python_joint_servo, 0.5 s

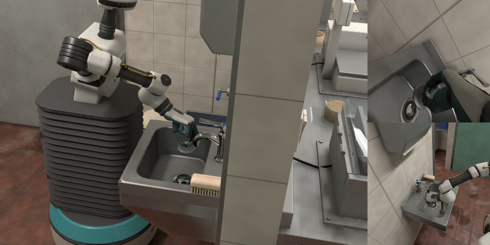R joints 4 127 125 -121 35 -123, 480 -338 129, 19 -29 -94, 97 18 14, 13, tips 15 34 124, 24 62 125, 6 62 124, -10 42 56, -22 42 51. Torso joints 164. Camera 711 -1674 1059, -15 84 -53, 98 20 3
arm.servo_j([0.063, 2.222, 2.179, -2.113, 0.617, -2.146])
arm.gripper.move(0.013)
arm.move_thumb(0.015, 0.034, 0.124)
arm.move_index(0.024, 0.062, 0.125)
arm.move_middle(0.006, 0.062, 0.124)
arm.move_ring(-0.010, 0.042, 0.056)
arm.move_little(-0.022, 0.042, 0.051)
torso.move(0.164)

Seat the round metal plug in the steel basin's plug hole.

arm.servo_j([-0.214, 2.149, 2.143, -2.556, 0.696, -1.751])
arm.gripper.move(0.000)
arm.move_thumb(0.017, 0.047, 0.120)
arm.move_index(0.022, 0.054, 0.123)
arm.move_middle(0.006, 0.057, 0.122)
arm.move_ring(-0.010, 0.041, 0.057)
